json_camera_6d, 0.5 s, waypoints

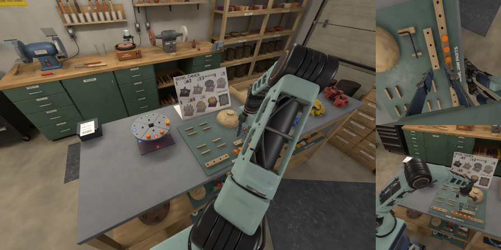R 299 61 847, -1 73 68, 50 59 -63, 34. Base. Camera 716, 0 -73 -68
{"arm": {"position": [0.299, 0.061, 0.847], "rotation": [0.868, -0.334, 0.367, 0.496, 0.593, -0.635], "gripper": 0.034}, "base": [0.000, 0.000, 0.000]}

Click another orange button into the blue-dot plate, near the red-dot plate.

{"arm": {"position": [0.389, 0.070, 0.861], "rotation": [0.894, -0.306, 0.327, 0.448, 0.612, -0.651], "gripper": 0.034}, "base": [0.000, 0.000, 0.000]}
